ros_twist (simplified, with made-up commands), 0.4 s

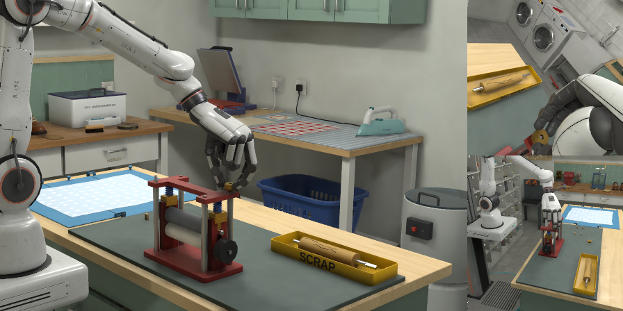R 574 -109 240, 1 1 -100, 47 -88 0, 19, tips 21 46 176, 34 86 178, 8 87 177, -15 61 79, -31 60 72. Base. Camera -561 -1324 660, 67 71 -21, 73 -68 1

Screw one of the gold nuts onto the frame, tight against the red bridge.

twist: {linear: {x: 0.001, y: 0.000, z: -0.001}, angular: {x: 0.01, y: 0.01, z: -1.92}}
gripper: {position: 0.005}
thumb: {thumb_x: 0.000, thumb_y: 0.000, thumb_z: 0.000}
index: {index_x: 0.000, index_y: 0.000, index_z: 0.000}
middle: {middle_x: 0.000, middle_y: 0.000, middle_z: 0.000}
ring: {ring_x: 0.000, ring_y: 0.000, ring_z: 0.000}
little: {little_x: 0.000, little_y: 0.000, little_z: 0.000}
cmd_vel: {linear: {x: 0.000, y: 0.000}, angular: {z: 0.000}}
